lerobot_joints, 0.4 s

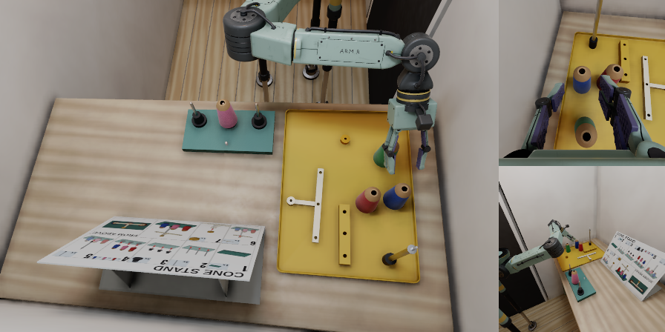R joints 39 107 -81 109 69 -84 -101, 816 129 140, 65 -6 -75, -9 -100 0, 56. Torso joints 617. Base. Camera 1083 -177 938, -37 -6 -93, 12 99 -11
{"j1.pos": 39.0, "j2.pos": 107.3, "j3.pos": -80.8, "j4.pos": 109.3, "j5.pos": 69.2, "j6.pos": -83.7, "j7.pos": -101.3, "grip.pos": 47, "t1.pos": 617.0, "forward.pos": 0.0, "left.pos": 0.0, "turn_left.pos": 0.0}

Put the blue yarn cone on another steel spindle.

{"j1.pos": 38.5, "j2.pos": 105.7, "j3.pos": -82.7, "j4.pos": 107.7, "j5.pos": 67.2, "j6.pos": -82.1, "j7.pos": -102.1, "grip.pos": 47, "t1.pos": 616.9, "forward.pos": 0.0, "left.pos": 0.0, "turn_left.pos": 0.0}
